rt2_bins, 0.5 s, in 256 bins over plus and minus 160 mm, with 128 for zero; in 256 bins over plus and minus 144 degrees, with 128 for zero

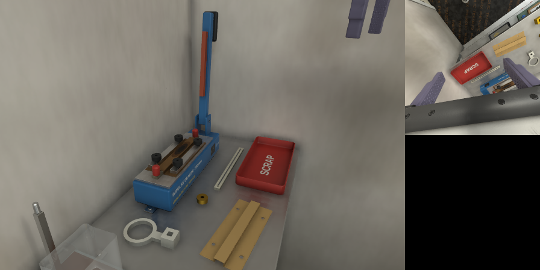R 500 -161 394, 0 0 -100, 0 100 0, 110. Base. Camera 345 405 428, 64 -64 -43, -71 -71 0

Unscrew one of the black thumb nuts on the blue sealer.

0 141 137 124 128 128 117 93 128 128 128
